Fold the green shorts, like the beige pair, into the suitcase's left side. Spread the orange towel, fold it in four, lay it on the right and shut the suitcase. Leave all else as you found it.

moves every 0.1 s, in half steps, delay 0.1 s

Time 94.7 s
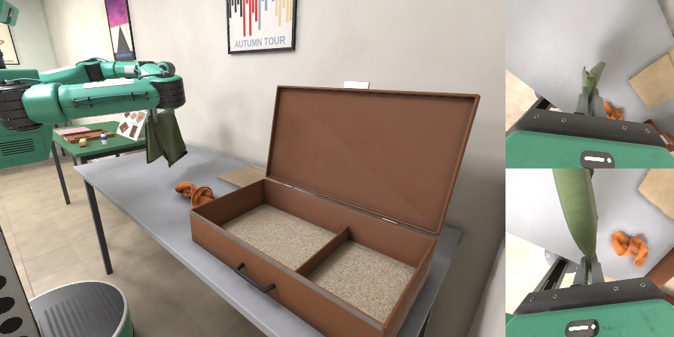C520 R388550553500600500600500494007e428512471 L391550604500600500600500494008e298496611

R550480506500470498500 L497480503500468500500
R549480508500470498500 L498480502500470500500
R549478510500468500500 L498480502500470498500
R549480510500468500500 L498480500500470498500
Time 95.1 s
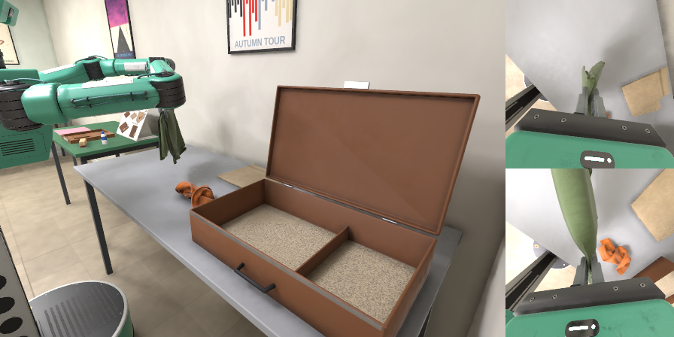C520 R400546555500600500599500516007e428510469 L391546605500600500599500516008e298493610

R548480512500470500500e497484503 L498478500500470500500
R548480514500470500500e495472505 L498478498500470500500
R548478514500470498500e494470507 L499480496500470500500e508486490
R548480516500470498500e494476511 L499480494500470500500
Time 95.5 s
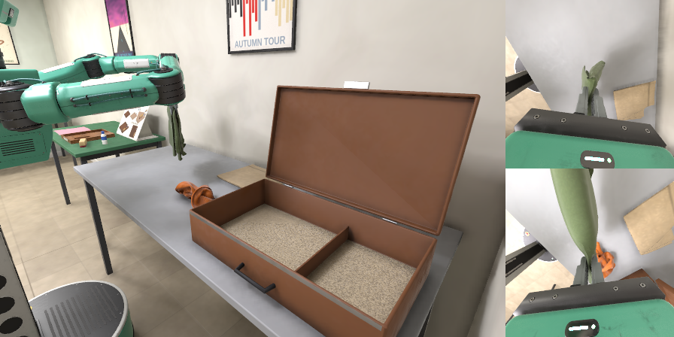C520 R411542558500600500592500538007e428506469 L391542605500600500593500538008e298491609

R545480518500470500500e493490521 L502478492500470500500
R545480520500470500500e493498525 L502480490500470500500
R543480519500470498500e491494523 L502480492500470500500
R539482517500472498500 L502482492500472500500
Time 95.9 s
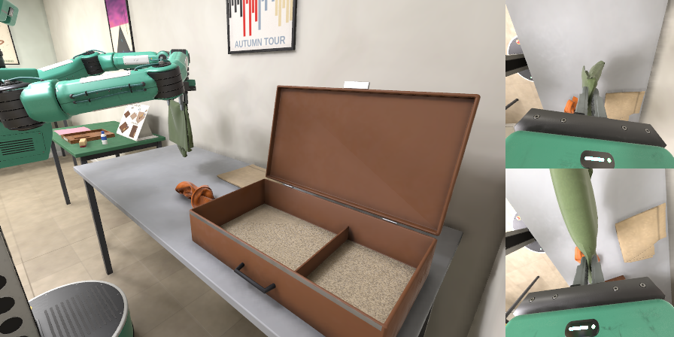C520 R422538563500600500582500557007e426503472 L392538604500600500582500557008e299487607

R532484515500476500500 L502484492500478498500
R522486513500484500500 L500486492500484498500
R514490509500488498500 L499490494500488500500
L499494496500492500500
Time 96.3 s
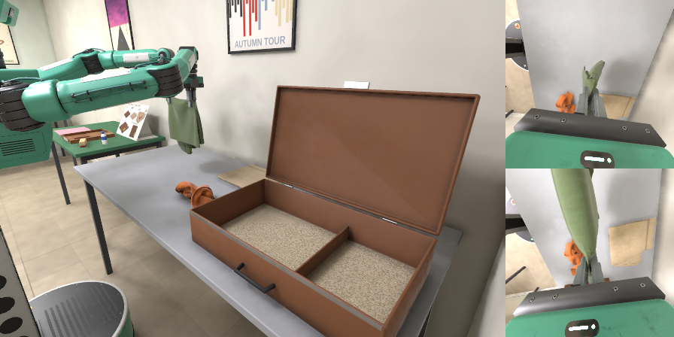C520 R428536566500600500572500569007e425502476 L393536602500600500572500569008e300486606

R500496500
hold
hold
hold
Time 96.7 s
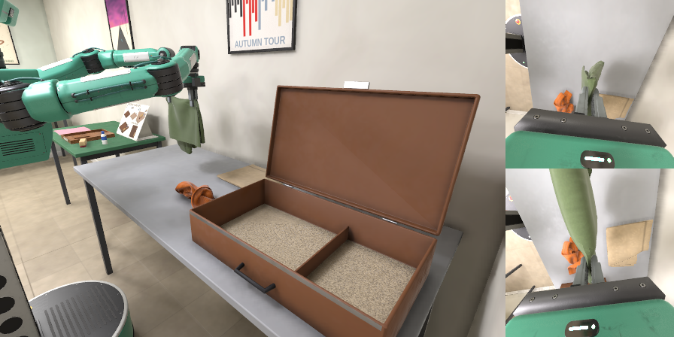C520 R429535566500600500571500571007e425502476 L393535602500600500571500571008e300486606

hold
R496496499
R496496501 L496498501
hold
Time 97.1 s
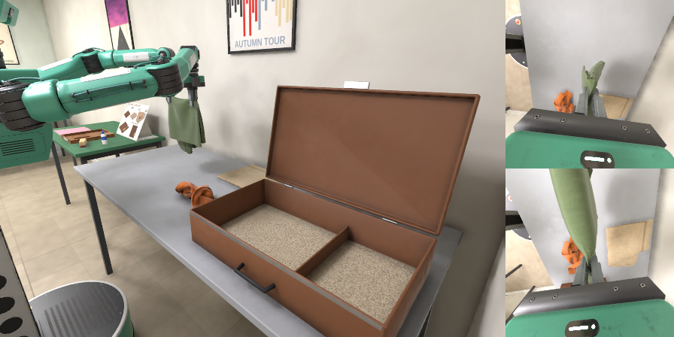C520 R429535566500600500571500570007e425502476 L393535602500600500571500571008e300486606

hold
hold
L497496497
hold
